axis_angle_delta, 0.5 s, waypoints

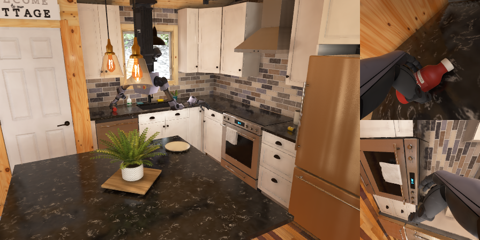R 521 -550 132, -21 -77 -60, 96 -28 3, 75, tips 15 2 125, 25 91 126, 5 92 125, -15 92 122, -37 91 109. L 154 812 39, 0 -1 -100, 88 -48 0, 70, tips 15 -4 124, 24 -88 126, 5 -89 125, -14 -88 122, -37 -88 109. Base. Camera -2288 -2101 960, 78 55 -29, 57 -82 -1

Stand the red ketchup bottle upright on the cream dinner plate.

right position: 0.0 0.0 0.0; gripper: 7.5; thumb: 0.0 0.0 0.0; index: 0.0 0.0 0.0; middle: 0.0 0.0 0.0; ring: 0.0 0.0 0.0; little: 0.0 0.1 0.0
left position: 0.1 0.0 -1.5; rotation: 1.00 0.01 0.01 0.4; gripper: 6.4; thumb: 0.0 -0.3 0.0; index: 0.0 0.2 0.0; middle: 0.0 0.2 0.0; ring: 0.0 0.2 0.0; little: 0.0 0.0 -0.1
